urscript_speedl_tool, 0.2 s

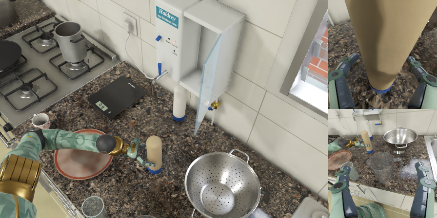R -109 718 113, 42 31 86, 89 7 -46, 83, tips 0 -50 96, 0 49 97. L -36 927 568, 94 34 -5, -5 0 -100, 63, tips 0 38 96, 0 -36 97. Camera 1010, 0 76 65, 100 0 0

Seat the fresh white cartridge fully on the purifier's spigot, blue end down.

speedl(in_tool([0.000, 0.000, 0.000, 0.00, 0.00, 0.00]), a=5) # right
rq_move(0) # right
set_thumb([0.000, 0.000, 0.000]) # right
set_index([0.000, 0.000, 0.000]) # right
speedl(in_tool([-0.011, -0.002, -0.028, 0.00, 0.00, 0.00]), a=5) # left
rq_move(42) # left
set_thumb([0.000, 0.026, 0.000]) # left
set_index([0.000, -0.029, 0.000]) # left
